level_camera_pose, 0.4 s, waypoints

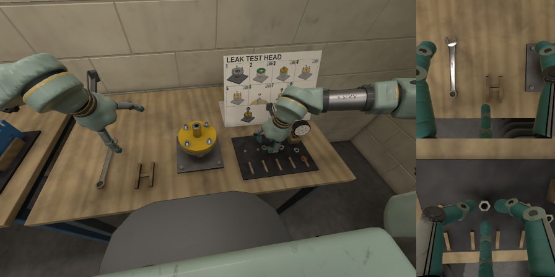R 234 516 386, 1 98 18, 93 5 -37, 32, tips 0 -24 146, 21 12 147, -20 12 146. L -277 360 342, -7 88 47, 80 -23 55, 142, tips 0 82 147, 71 -41 147, -71 -41 147. Base. Head -8 52. Camera 1390, 0 79 62, 100 0 0
R559629347501598518593505463032t500500500i500500500m500500500 L431590336493588547580477555142t500500500i500500500m500500500 B500500500 E500500

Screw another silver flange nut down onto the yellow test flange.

R558635347500600501593500462032 L431590336493588547580476555142m501500500
